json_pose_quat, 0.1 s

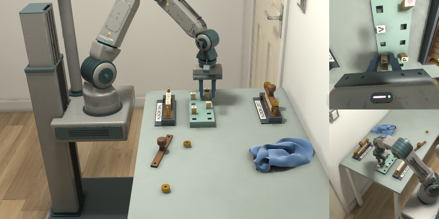R 489 -44 828, 0 0 -100, -100 -1 0, 34. Camera 405 -1619 1594, -5 88 -47, 100 3 -4
{"arm": {"position": [0.489, -0.044, 0.828], "rotation": [0.001, -0.709, 0.705, 0.000], "gripper": 0.034}}

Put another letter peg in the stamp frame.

{"arm": {"rotation": [0.000, -0.709, 0.705, 0.004], "gripper": 0.000}}
